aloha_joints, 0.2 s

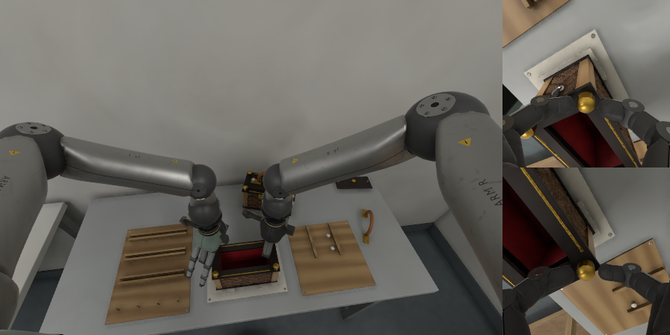R joints 93 5 -129 98 -51 -2 -164, 446 -27 125, 0 0 -100, 96 -27 1, 22, tips 0 -21 129, 23 100 132, 0 19 131, -23 102 130. L joints 80 32 -113 111 -66 -18 -35, 409 144 124, 0 0 -100, 93 -37 0, 23, tips 0 21 129, 23 -102 130, 0 -19 131, -23 -102 130. Torso joints 928. Base. Camera 134 8 827, 66 6 -75, 9 -100 0
[1.402, 0.564, -1.980, 1.933, -1.148, -0.309, -0.616, 0.18, 0.000, 0.021, 0.129, 0.023, -0.102, 0.130, 0.000, -0.019, 0.131, -0.023, -0.102, 0.130, 1.623, 0.094, -2.260, 1.702, -0.889, -0.040, -2.863, 0.18, 0.000, -0.021, 0.129, 0.023, 0.100, 0.132, 0.000, 0.019, 0.131, -0.023, 0.102, 0.130, 0.928, 0.000, 0.000, 0.000]

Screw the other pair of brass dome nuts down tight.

[1.402, 0.564, -1.981, 1.933, -1.149, -0.308, -0.620, 0.13, 0.000, 0.017, 0.129, 0.023, -0.102, 0.129, 0.000, -0.015, 0.131, -0.023, -0.103, 0.129, 1.622, 0.095, -2.259, 1.702, -0.889, -0.039, -2.860, 0.13, 0.000, -0.017, 0.129, 0.023, 0.103, 0.129, 0.000, 0.015, 0.131, -0.023, 0.102, 0.129, 0.927, 0.000, 0.000, 0.000]
